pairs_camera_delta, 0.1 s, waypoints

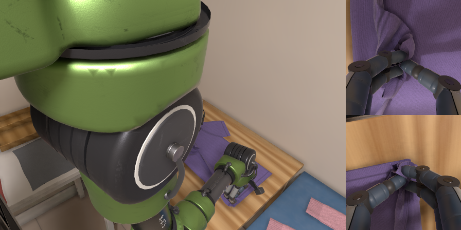R 214 290 925, -16 82 55, -79 23 -57, 0, tips 0 -5 141, 12 6 144, -12 6 144. L 72 105 1132, -15 83 54, 70 -30 65, 0, tips 0 5 141, 12 -5 144, -12 -6 144. Base. Camera 819, 5 -78 -63

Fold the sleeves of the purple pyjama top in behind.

R: position x=-1 y=-2 z=-4 rotation rx=+0.2 ry=+0.2 rz=-0.2 thumb thumb_x=+0 thumb_y=+21 thumb_z=-13 index index_x=+0 index_y=-19 index_z=-10 middle middle_x=+0 middle_y=-19 middle_z=-10 | L: position x=-7 y=-10 z=-17 rotation rx=+0.0 ry=+0.2 rz=+0.1 thumb thumb_x=+0 thumb_y=-22 thumb_z=-15 index index_x=+0 index_y=+18 index_z=-9 middle middle_x=+0 middle_y=+18 middle_z=-9 | base forward=+0 left=+0 turn_left=+0.0
